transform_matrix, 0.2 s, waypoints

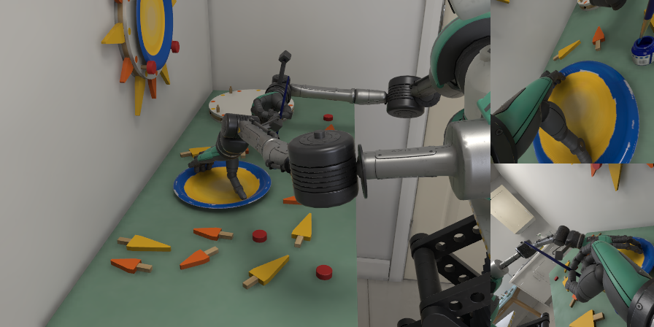R 470 -215 148, -58 81 -12, 80 59 11, 0, tips 17 38 106, 19 54 108, 7 45 62, -10 43 56, -22 42 51. L 594 -137 2, 0 -1 -100, -70 72 -1, 96, tips 15 36 106, 21 -130 107, 4 -131 108, -13 -131 105, -31 -125 83. Base. Camera 331 878 603, 18 -87 -46, -98 -19 -3
right matrix: -0.160 0.800 -0.578 0.470 0.029 0.589 0.808 -0.215 0.987 0.112 -0.117 0.148; gripper: 0.000; thumb: 0.017 0.038 0.106; index: 0.019 0.054 0.108; middle: 0.007 0.045 0.062; ring: -0.010 0.043 0.056; little: -0.022 0.042 0.051
left matrix: -0.716 -0.698 0.003 0.594 -0.698 0.716 -0.011 -0.137 0.005 -0.010 -1.000 0.002; gripper: 0.096; thumb: 0.015 0.036 0.106; index: 0.021 -0.130 0.107; middle: 0.004 -0.131 0.108; ring: -0.013 -0.131 0.105; little: -0.031 -0.125 0.083
base: 0.000 0.000 0.000

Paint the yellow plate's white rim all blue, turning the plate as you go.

right matrix: -0.254 0.766 -0.591 0.462 0.149 0.635 0.758 -0.190 0.956 0.105 -0.275 0.138; thumb: 0.020 0.058 0.095; index: 0.026 0.030 0.080
left matrix: -0.722 -0.692 -0.004 0.594 -0.692 0.722 -0.007 -0.137 0.008 -0.002 -1.000 -0.002; thumb: 0.014 0.036 0.107; index: 0.021 -0.129 0.107; middle: 0.006 -0.130 0.109
